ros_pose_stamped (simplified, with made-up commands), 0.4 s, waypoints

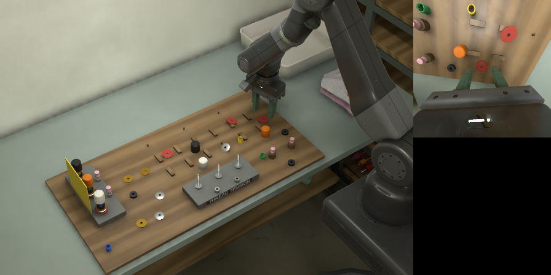R 541 28 831, -1 0 -100, 96 26 -1, 46. Base. Camera -524 936 2091, 59 -39 -70, -55 -83 0
pose: {position: {x: 0.5409, y: 0.0283, z: 0.8311}, orientation: {x: -0.607, y: -0.795, z: 0.003, w: 0.002}}
gripper: {position: 0.0459}
base: {forward: 0.0000, left: 0.0000, turn_left: 0.000}

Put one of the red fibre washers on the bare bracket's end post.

pose: {position: {x: 0.5397, y: 0.0266, z: 0.8040}, orientation: {x: -0.606, y: -0.796, z: 0.002, w: 0.001}}
base: {forward: 0.0000, left: -0.0002, turn_left: 0.000}
